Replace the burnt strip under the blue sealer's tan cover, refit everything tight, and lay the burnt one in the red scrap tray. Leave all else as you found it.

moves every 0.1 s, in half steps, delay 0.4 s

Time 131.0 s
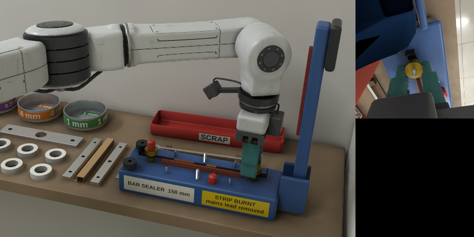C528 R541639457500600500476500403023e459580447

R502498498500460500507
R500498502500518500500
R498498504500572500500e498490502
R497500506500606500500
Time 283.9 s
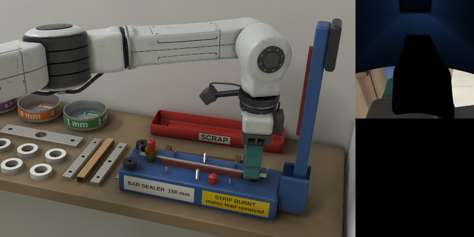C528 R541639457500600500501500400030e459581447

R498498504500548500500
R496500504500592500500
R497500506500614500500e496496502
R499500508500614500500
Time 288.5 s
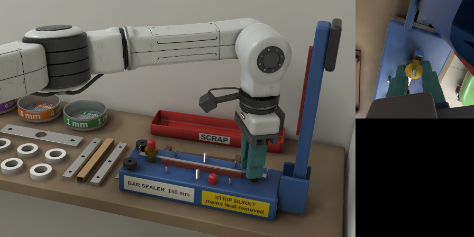C528 R541639456500600500517500401023e459581447

hold
R500500500500512500500
R500500502500528500500
R500500502500538500500
R498500502500540500510
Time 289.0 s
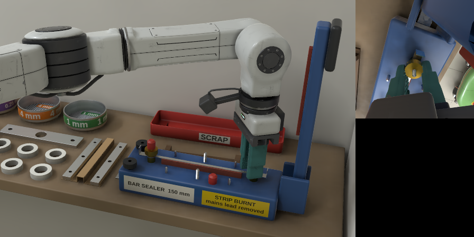C528 R541639456500600500525500403023e459582447

R498500502500528500500
hold
R500500500
hold
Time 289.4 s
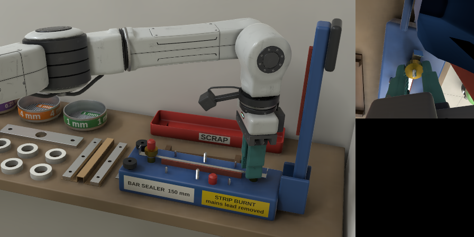C528 R541639456500600500510500400023e459582447

hold
hold
R500482500e500486502
R500464500e498472504
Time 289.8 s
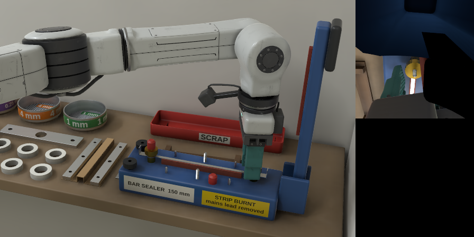C528 R541639456500600500498500400033e458582447

R496456498500502500500e493472507
R486462497500506500490e489484509
R463472493500514500500e464490521
R443486491500520500500e444502529
R431504488500526502500e432514530
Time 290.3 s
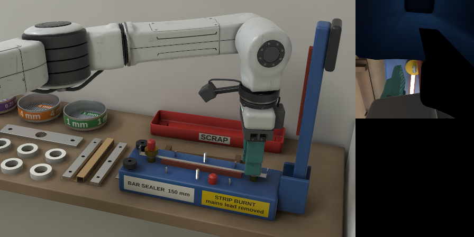C528 R541636456500600500498500400033e458579447

R433512488500528502500e436514525
R451524492500520502500
R476526496500512500500
R494518497
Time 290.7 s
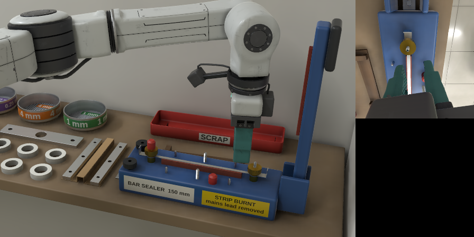C528 R534630455501600500489500401023e451577451

R498508498
R500500500
hold
hold
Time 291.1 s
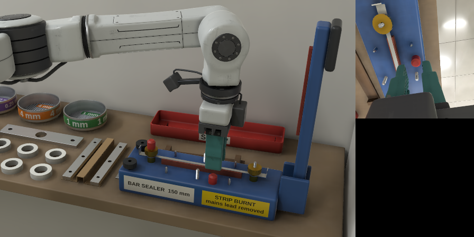C528 R524634453500600500474501404023e441581455

hold
R500514500500502500500
R500528500
R500536500
R500532500
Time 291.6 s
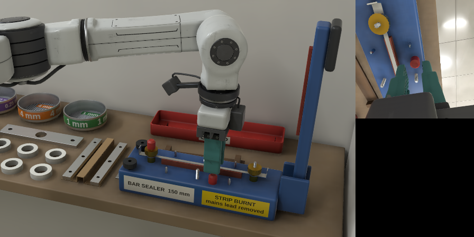C528 R523635453500600500473500404023e441581455

R500520500
hold
hold
R500498498500500500477
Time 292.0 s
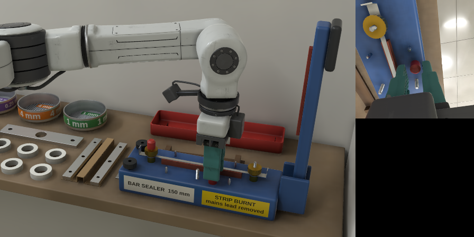C528 R523640453500600500472500404023e441584455

hold
hold
hold
hold
hold
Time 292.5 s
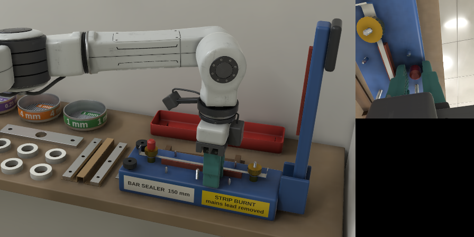C528 R523642453500600500472500404023e441586455

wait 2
R500482500
R500464500
R506444501e508462503
R518434502
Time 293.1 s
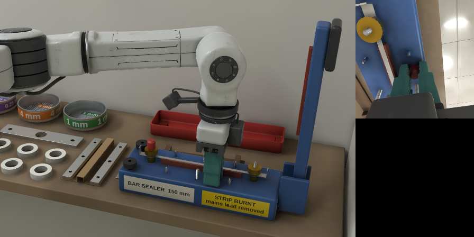C528 R523642453500600500472500404015e441585455

R543444506
R563466511
R573488512
R571502510500500500500
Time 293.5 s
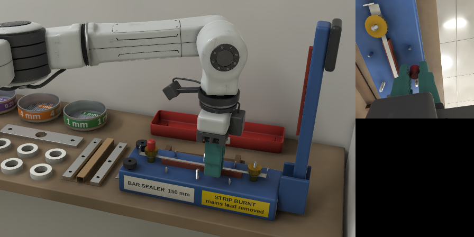C528 R524636453500600500472500404015e441581455

R549516508
R524524504
R508518503
hold
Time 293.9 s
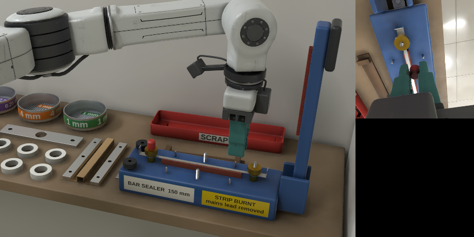C528 R535628455500600500472500404015e454576450

hold
hold
R500502500
R500504500
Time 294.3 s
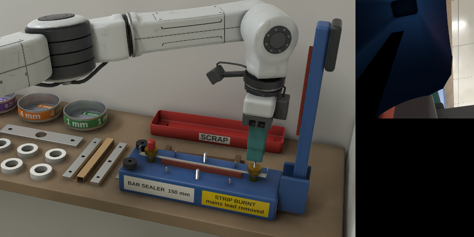C528 R542631456500600500472500404015e461577446

R500506498
R500508498
R500510500
R500510500
R500508500
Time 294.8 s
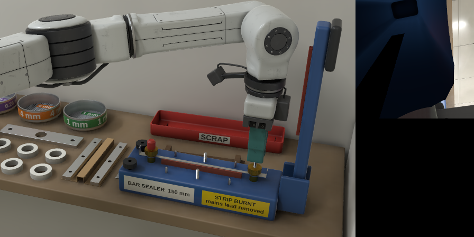C528 R542632456500600500472500404015e461577446

hold
hold
hold
R498506500
